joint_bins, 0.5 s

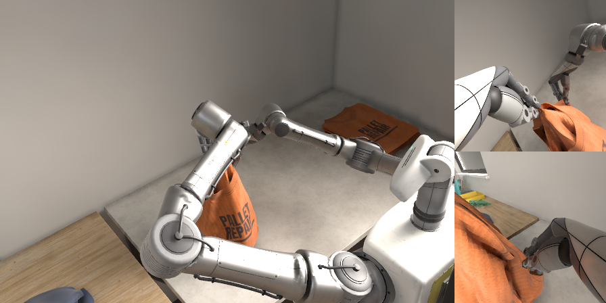R joints 66 23 -34 90 73 -70 45, 693 95 231, -33 55 -77, 86 52 0, 0, tips 18 50 134, 27 57 137, 4 50 134, -11 51 132. L joints 111 80 -79 120 91 -61 47, 616 193 421, 13 -6 -99, -90 41 -14, 0, tips 18 -47 134, 27 -59 137, 6 -46 132, -11 -51 131. Torso joints 646. Base. Camera -292 746 1195, 67 -44 -60, -60 -80 -8

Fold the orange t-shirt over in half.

125 133 129 134 125 127 132 0 128 128 128 128 128 128 128 128 128 128 128 128 128 128 128 128 128 128 128 0 128 128 129 128 128 128 128 128 128 128 128 128 128 128 128 128
